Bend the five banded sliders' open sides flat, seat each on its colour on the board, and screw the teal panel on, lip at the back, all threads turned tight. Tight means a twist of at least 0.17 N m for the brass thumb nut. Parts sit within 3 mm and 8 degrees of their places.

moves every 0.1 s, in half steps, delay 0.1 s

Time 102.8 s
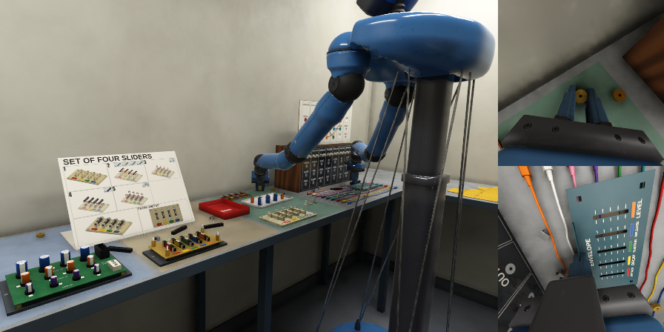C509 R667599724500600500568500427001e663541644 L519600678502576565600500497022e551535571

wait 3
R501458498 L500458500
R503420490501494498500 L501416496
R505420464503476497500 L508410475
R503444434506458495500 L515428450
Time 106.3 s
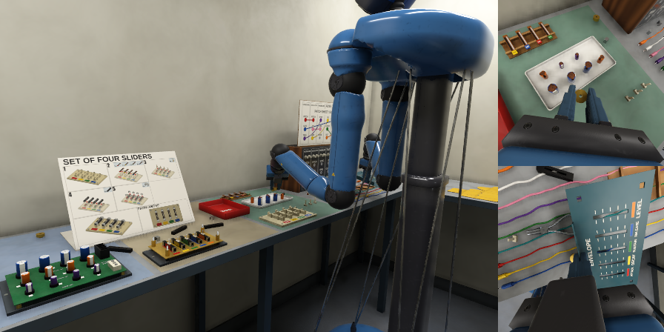C509 R653583659501597523579486560001e648563575 L528580594496577564600500505022e576563497

B491547551
B490548553
B491547551
B492543547
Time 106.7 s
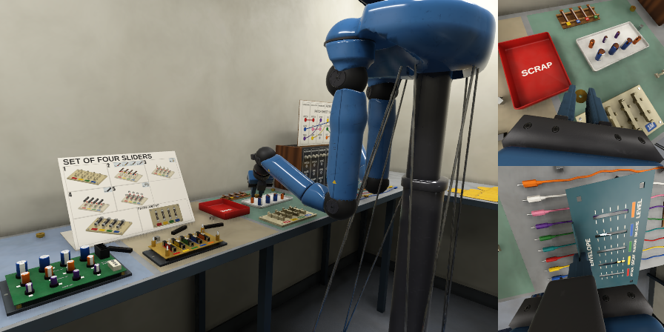C509 R620582642497597523568485571001e629563559 L506580557487576563598500521022e570563470

B493536540
B495528532
B497518520
B499508509
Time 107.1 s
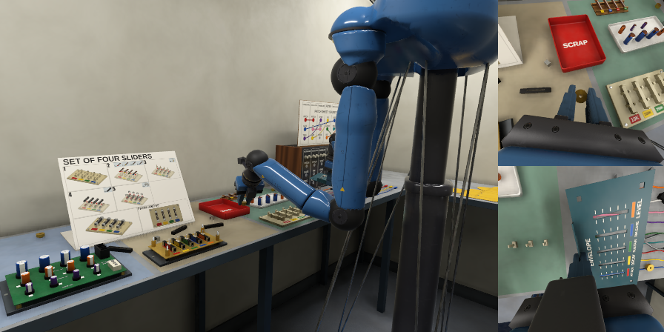C509 R600581628495597523561484578001e618563547 L496580532480576562595499531022e569563454

L504500507498500501500 B502507509
B507517521
B510532536
L489502488 B513545548
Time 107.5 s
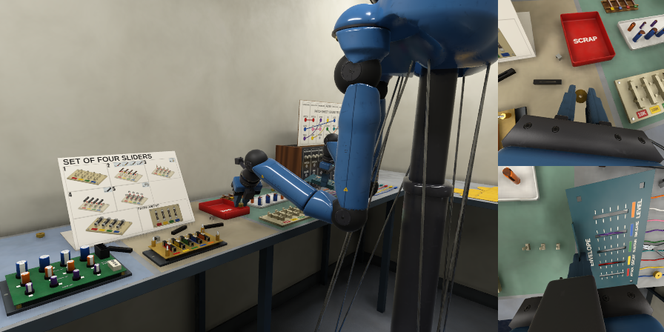C509 R589583625493597521556486582001e609563542 L491580523475577559593502537022e566563446

B515554557
B515557561
B514555560
B513549554
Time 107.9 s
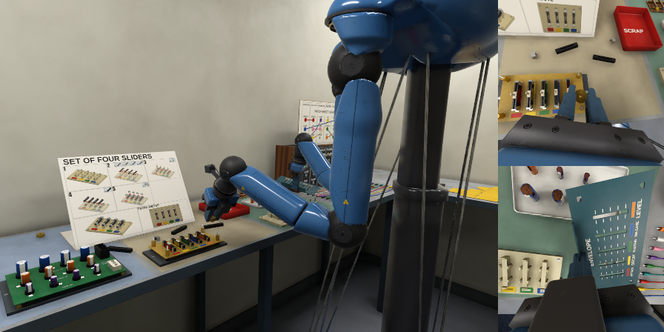C509 R542582593490597521538484591001e584563522 L467581473465577554584500555022e559563419

B511539545
B507526532
B504513516
hold
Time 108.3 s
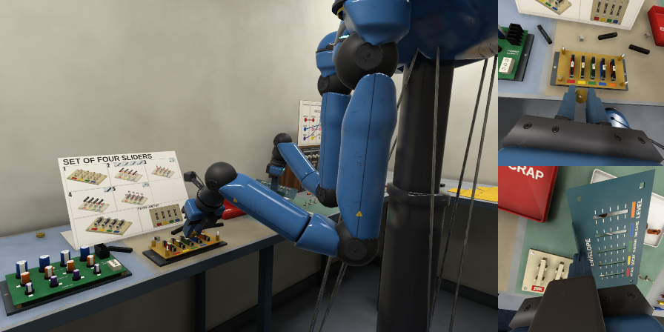C509 R527581579488597520530484594001e572563509 L462580453461576551579500561022e558563404

hold
hold
hold
hold
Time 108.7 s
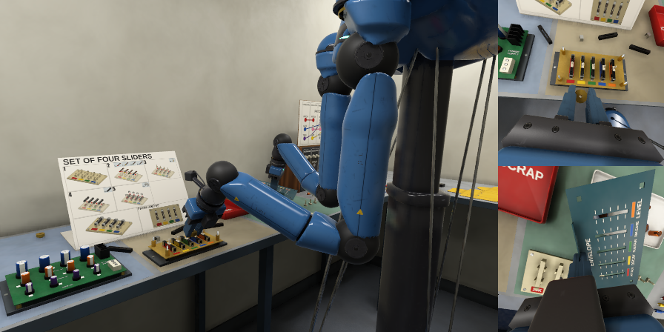C509 R529582581487597519531485594001e573563509 L463580456460577550579501561022e558563405

R493492488501502502500 B500500500
R474476467500516513500
R456460447497530524500
R443462434492540525500
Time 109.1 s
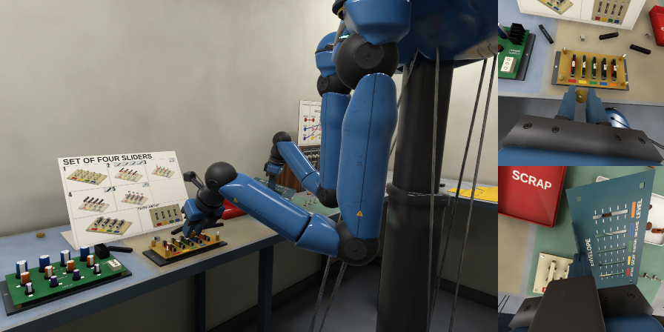C509 R521576572479596521547491588001e575563507 L463580455460577550579500561022e558563405

R434470428489546524500
R429476424485550523500
R427482423483552520500
R426488427482552518500
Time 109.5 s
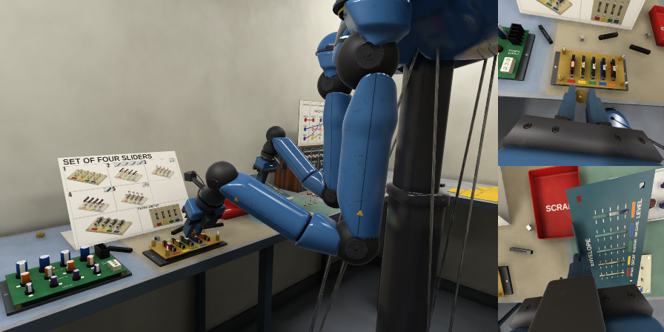C509 R506572556473594520577509564001e577563508 L463580455460577551579500561022e558563405

R425490431480550517500
R422494434478550516500
R419498436477550514500
R419502436474548511500
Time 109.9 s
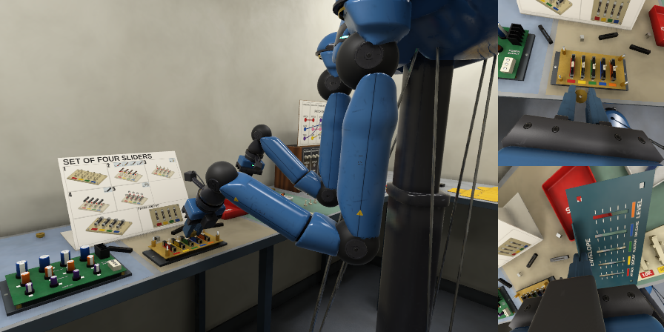C509 R488571542469594516593526528001e569563512 L463580455460577550579500561022e558563405

R417504437472546508500
R416508439469544505500
R416510441468544503500
R417510441468544496500
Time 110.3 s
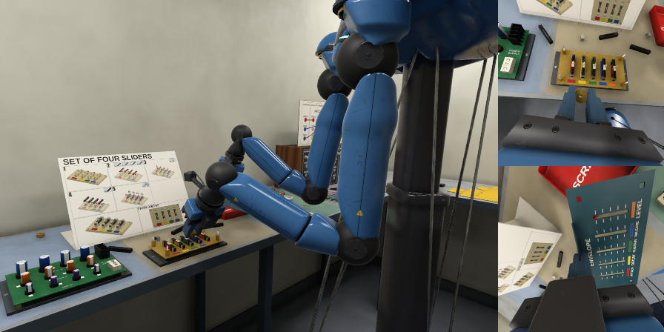C509 R470573528470595505595530488001e555562515 L463580455460577550579500561022e558563405

R417512441467542492500
R417514441471542487500
R420514440474542484500
R422514441479542481500
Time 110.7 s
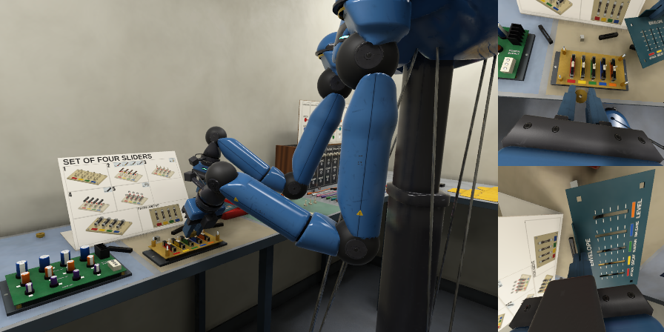C509 R454576517478597494589517457001e537556515 L463580455460577550579500561022e558563405

R424516441486540479500
R426518440498536480500
R433522440508534480500
R445530448510526480500
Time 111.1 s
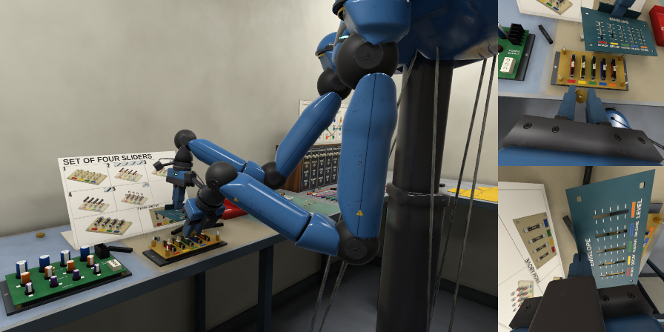C509 R438581504492600495574502433001e518546510 L463580455460577550579500561022e558563405

R458534460509518484500
R477522478507510490500
R495506494503504497500
hold
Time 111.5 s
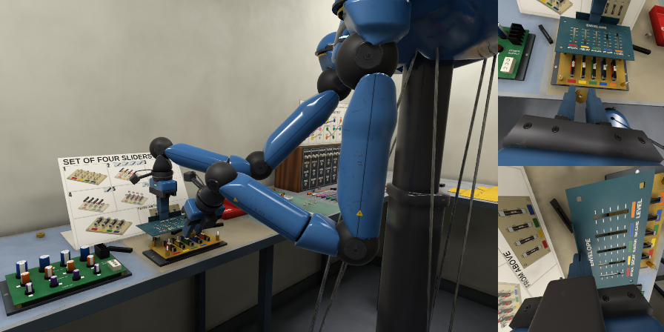C509 R432586498500600501568500426001e510540506 L463580455461577551579500561022e558563405

hold
hold
hold
R498500499
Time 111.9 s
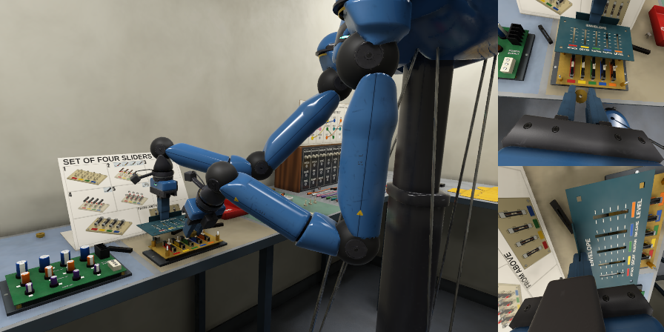C509 R432586498500600501568500426001e511540506 L463580455460577551579500561022e558563405

hold
hold
R500498500
hold
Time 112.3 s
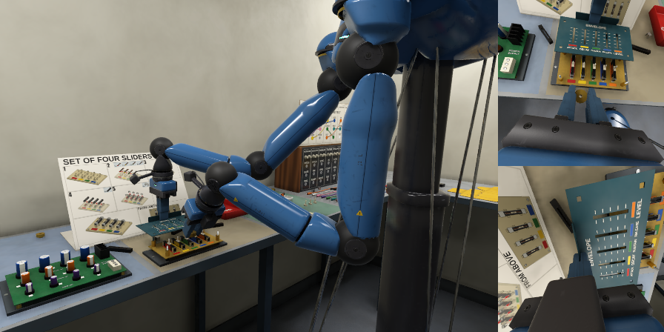C509 R432586498500600500568500426001e510540506 L463580455460577551579500561022e558563405

hold
R517502484498500499500
R535504469
R541504462
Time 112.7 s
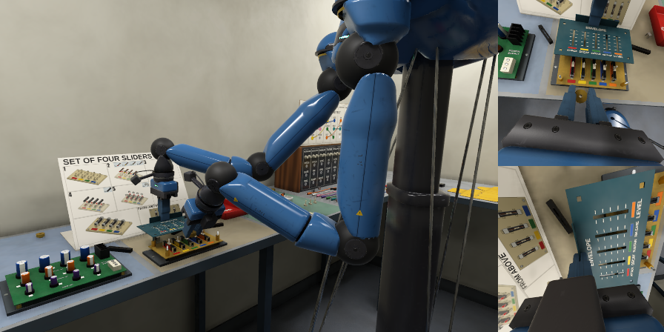C509 R435587495500600500568500426001e513542505 L463580455461577551579500561022e558563405

R541502462
R538504465
R530506469499498498500
R518510482
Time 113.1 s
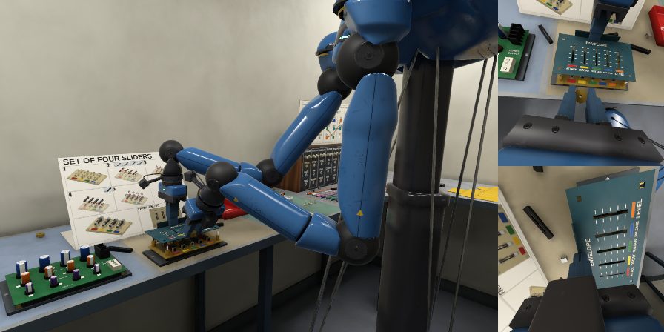C509 R444588487500600500568499427001e520547502 L463580455460577551579500561022e558563405

R506512494
R502512501
R500510500
R500512500
